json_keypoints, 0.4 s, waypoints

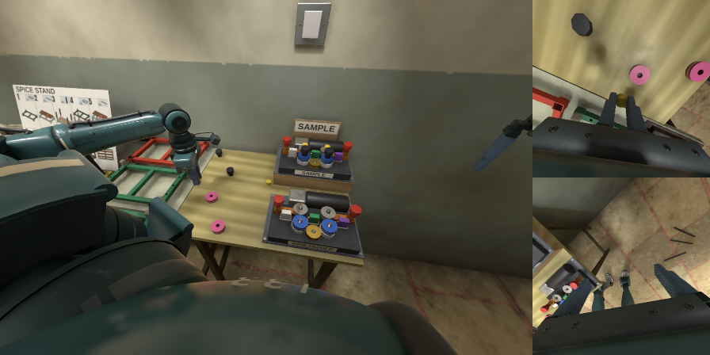R 546 -194 263, 0 0 -100, 0 -100 0, 110. L 305 475 71, 0 0 -100, -76 -65 0, 18. Base. Camera 96 48 479, 59 42 -69, 58 -81 0
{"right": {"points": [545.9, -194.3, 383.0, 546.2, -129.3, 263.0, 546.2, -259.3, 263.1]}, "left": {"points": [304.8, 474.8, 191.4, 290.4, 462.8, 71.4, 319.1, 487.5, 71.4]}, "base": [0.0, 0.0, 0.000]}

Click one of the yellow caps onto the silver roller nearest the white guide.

{"right": {"points": [546.1, -194.4, 382.9, 546.4, -129.4, 262.9, 546.4, -259.4, 263.0]}, "left": {"points": [346.8, 332.5, 253.7, 335.3, 322.9, 133.7, 357.9, 342.4, 133.7]}}
